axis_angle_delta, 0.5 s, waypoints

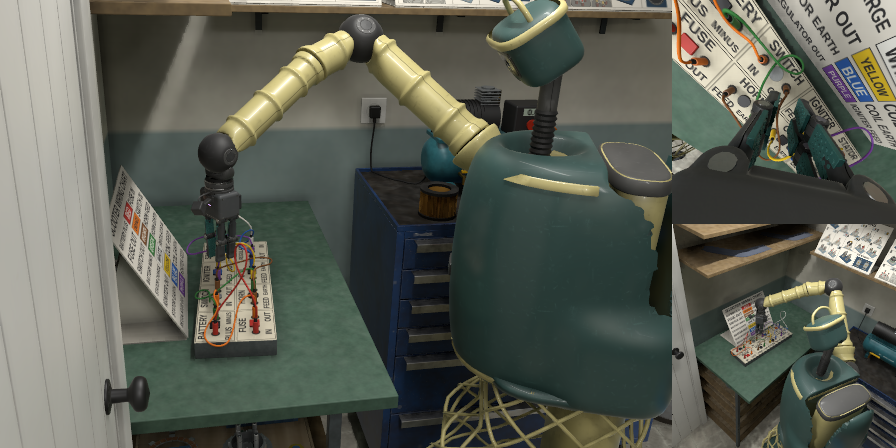R 719 11 143, 0 0 -100, 81 -59 0, 22. Base. Camera 211 1372 813, 16 -91 -38, -98 -19 4

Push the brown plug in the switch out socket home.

position: -0.1 -0.2 -1.8; rotation: 0.59 -0.72 -0.36 0.2
base: 0.0 0.0 0.0
